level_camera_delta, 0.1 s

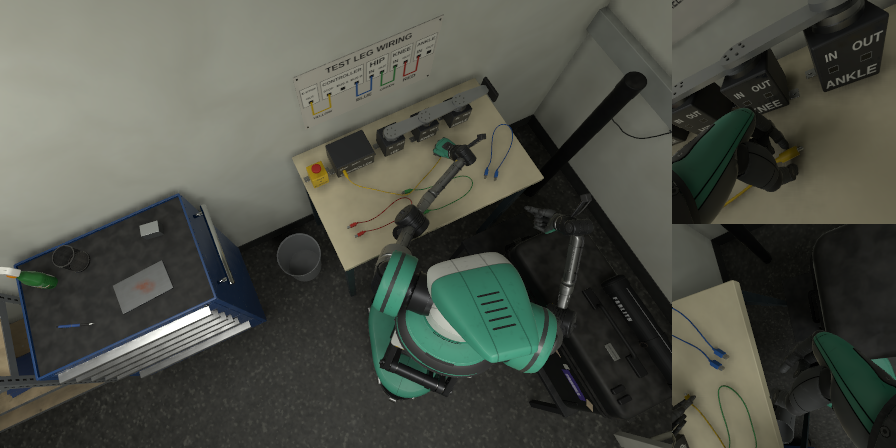R 623 1488 535, -69 45 56, 55 84 1, 12, tips 15 27 125, 15 67 126, 7 43 74, -10 40 66, -21 39 59. L 364 1605 841, 13 99 11, 63 1 -78, 13, tips 15 -27 125, 15 -66 125, 6 -44 74, -10 -40 66, -22 -39 59. Base. Camera 1620, -6 95 32, 100 6 0

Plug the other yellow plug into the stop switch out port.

R500501501500500500501t500501500i500500500m500500500r500500500l500500500 L499505500500500500499t501500500i501500500m500500501r500500500l501500500 B500500500
